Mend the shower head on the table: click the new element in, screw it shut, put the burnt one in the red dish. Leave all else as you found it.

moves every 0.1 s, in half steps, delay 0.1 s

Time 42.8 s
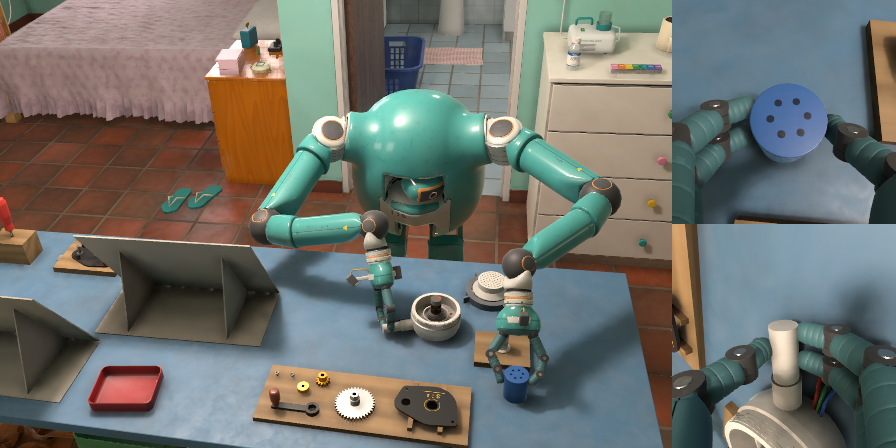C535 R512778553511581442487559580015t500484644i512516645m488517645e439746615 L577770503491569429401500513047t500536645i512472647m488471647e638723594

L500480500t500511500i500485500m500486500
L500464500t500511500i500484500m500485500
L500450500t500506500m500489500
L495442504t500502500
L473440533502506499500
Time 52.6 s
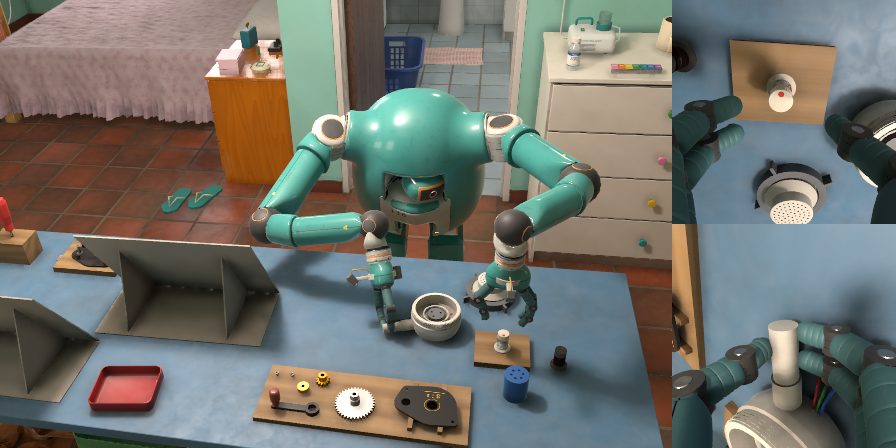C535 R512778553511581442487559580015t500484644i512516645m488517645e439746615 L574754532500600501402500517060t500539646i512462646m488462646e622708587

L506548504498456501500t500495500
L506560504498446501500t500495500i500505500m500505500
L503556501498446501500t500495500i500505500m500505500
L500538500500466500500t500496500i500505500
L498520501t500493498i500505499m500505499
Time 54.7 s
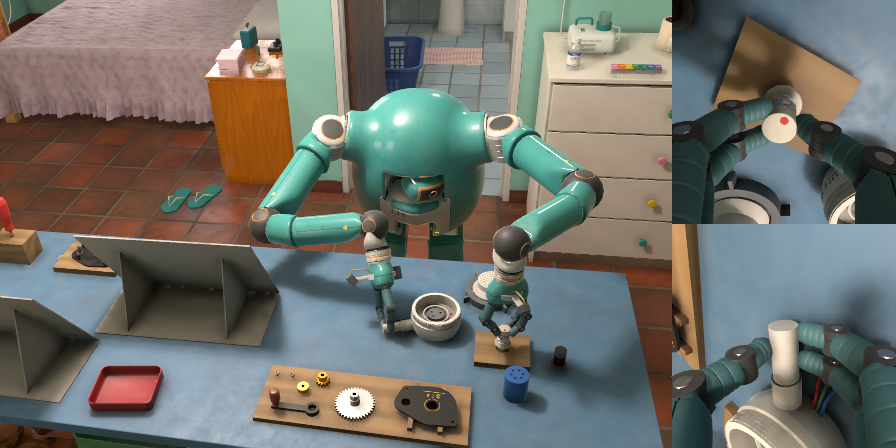C535 R512778553511581442487559580015t500484644i512516645m488517645e439746615 L574764533501600500403500476014t500515644i512484646m488484646e624713588

L462440512500466500500
L424436526500432500500
L400438535500412500500
L393448540500402500500e434460487
Re501506497 L398460542500396500500e435452495
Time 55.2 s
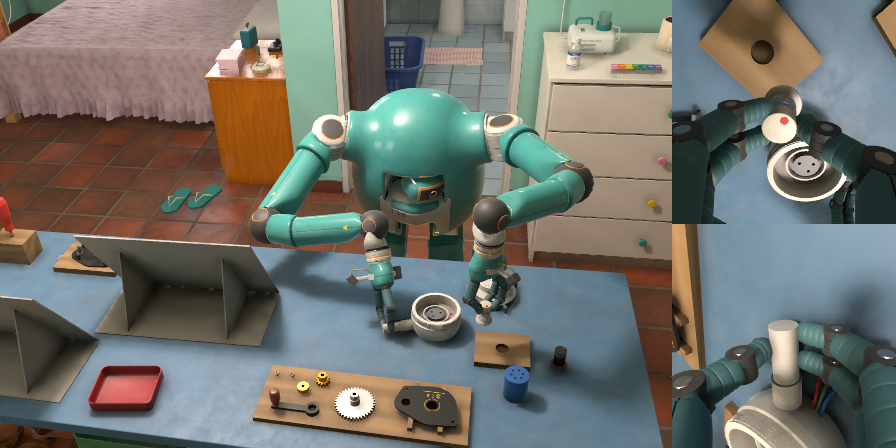C535 R512778553511581442487559580015t500484644i512516645m488517645e439746615 L561748537500600500421500439014t500515644i512484646m488484646e616706586

L410472543500392500500e440460498
L432490545500390500500e463476501
L454512546500388500500
L485534546500388500500
L504546544500398500500
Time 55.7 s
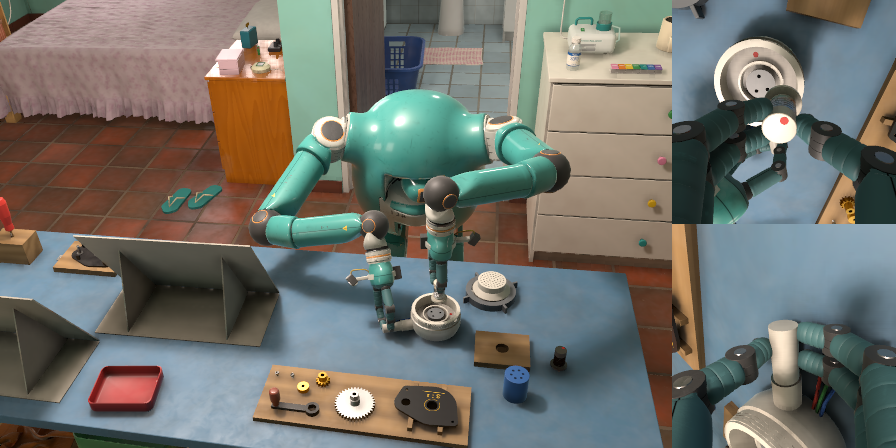C535 R512778553511581442487559580015t500484644i512516645m488517645e439747615 L539743549501600500508500400014t500515644i512484646m488484646e604697585

L509536526501434502500
L504512509
hold
hold
L501530497505496502500
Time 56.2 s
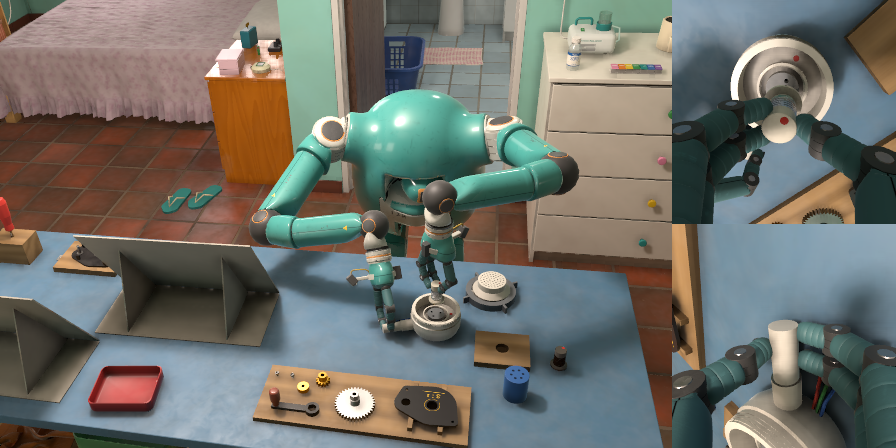C535 R512778553511581442487559580015t500484644i512516645m488517645e439747615 L540750555500600500554500416014t500515644i512484646m488484646e608699585

L503556497511492504500
L504550498
L500526500503498501500
L500512500
L500508500
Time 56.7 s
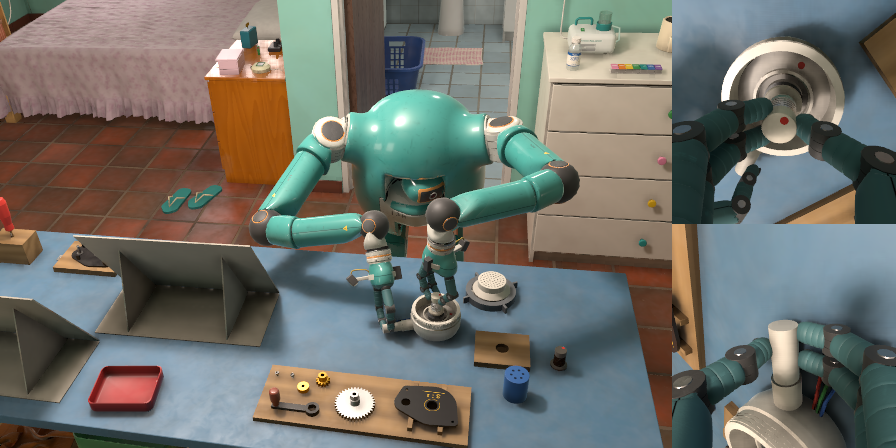C535 R512778553511581442487559580015t500484644i512516645m488517645e439747615 L540759555498600505557505418014t500515644i512484646m488484646e609704584

L500506500
hold
hold
hold
L500506500
L500512500
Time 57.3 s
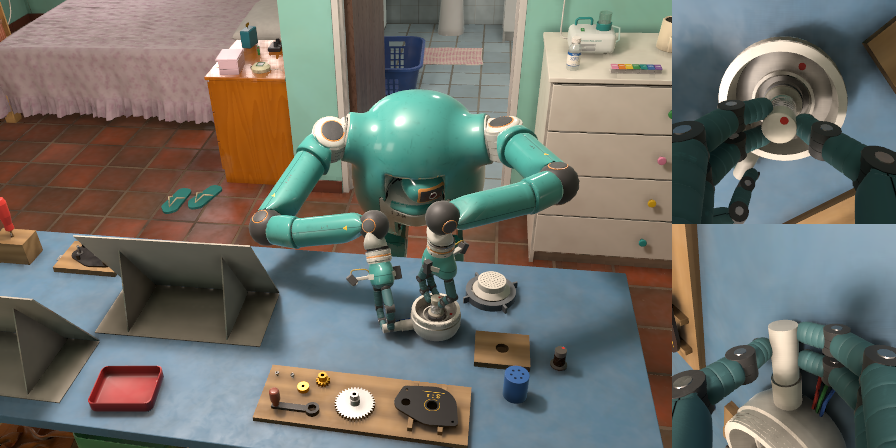C535 R512778553511581442487559580015t500484644i512516645m488517645e439747615 L540760555498600505557505418014t500515644i512484646m488484646e609705584

L500518500
L502522499
L503526501
L503526501
L502526499
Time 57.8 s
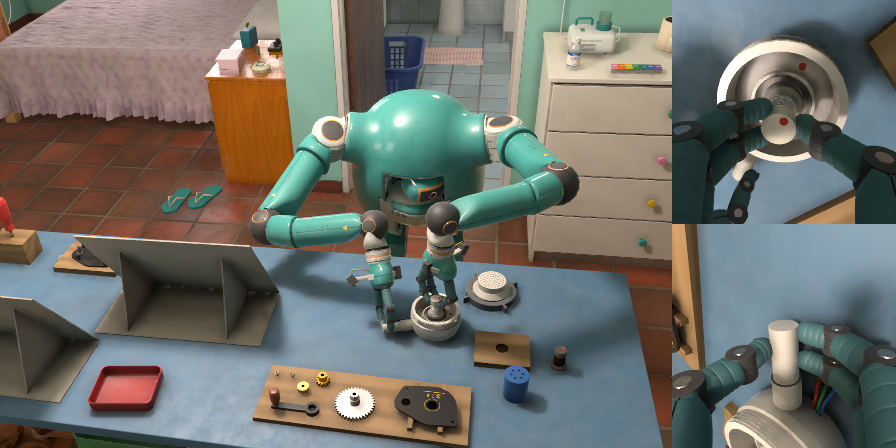C535 R512778553511581442487559580015t500484644i512516645m488517645e439747615 L540761555497600504557505418014t500515644i512484645m488484645e609706584

L502524499
L502516499
L502504499
L502496499
L502490499
L500490500
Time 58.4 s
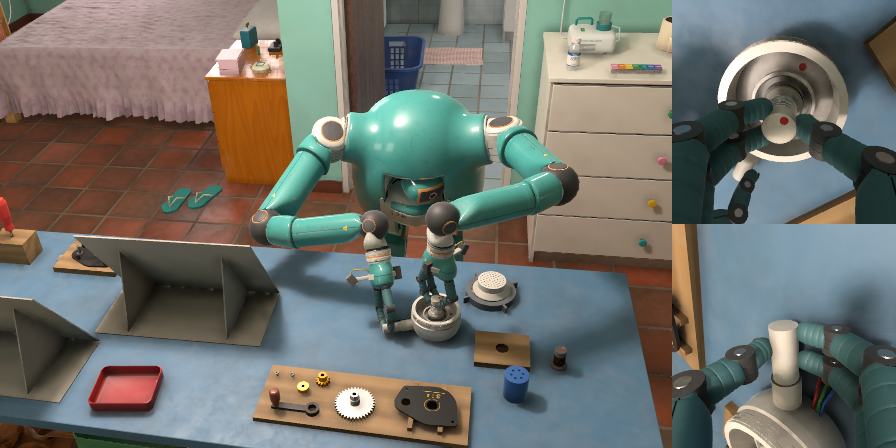C535 R512778553511581442487559580015t500484644i512516645m488517645e439747615 L540761555498600505557506418014t500515644i512484646m488484645e609706584

hold
hold
hold
L500502500
L501508502
L501508502
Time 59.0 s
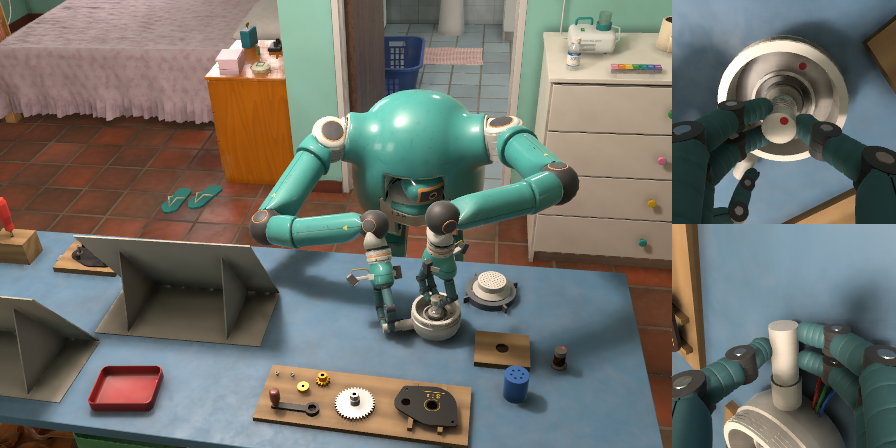C535 R512778553511581442487559580015t500484644i512516645m488517645e439747615 L540760555498600505557505418014t500515644i512484646m488484646e609705584

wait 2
L502504499t500487495i500510497m500510497
Lt500501500i500501500m500501500
Lt500502500i500499500m500499500
L502502499t500502500i500498500m500498500
L502492499t500503500i500497500m500497500
L500478500t500508500i500492500m500492500
L500462500t500517501i500483500m500481500
